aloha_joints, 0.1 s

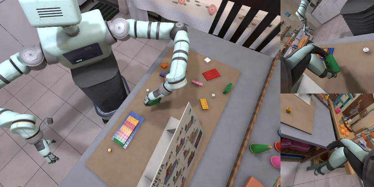R joints 79 89 -67 121 80 -70 82, 543 -289 90, 0 0 -100, 100 0 0, 76, tips 12 -5 104, 17 84 105, 4 84 105. L joints 72 82 -52 101 148 -84 -38, 500 256 111, 1 0 -100, 4 100 0, 57, tips 9 -6 104, 17 -75 105, 3 -76 105. Torso joints 146. Base. Camera 769 118 819, -43 11 -90, 37 93 -6
[1.252, 1.432, -0.908, 1.755, 2.579, -1.458, -0.670, 0.71, 0.009, -0.006, 0.104, 0.017, -0.075, 0.105, 0.003, -0.076, 0.105, 1.385, 1.550, -1.170, 2.110, 1.388, -1.219, 1.433, 0.95, 0.012, -0.005, 0.104, 0.017, 0.084, 0.105, 0.004, 0.084, 0.105, 0.146, 0.000, 0.000, 0.000]

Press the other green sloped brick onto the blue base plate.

[1.299, 1.334, -0.918, 1.707, 2.618, -1.570, -0.720, 0.53, 0.014, -0.053, 0.090, 0.017, -0.044, 0.099, 0.004, -0.058, 0.102, 1.384, 1.550, -1.170, 2.110, 1.388, -1.218, 1.433, 0.95, 0.012, -0.005, 0.104, 0.017, 0.084, 0.105, 0.003, 0.084, 0.105, 0.146, 0.000, 0.000, 0.000]
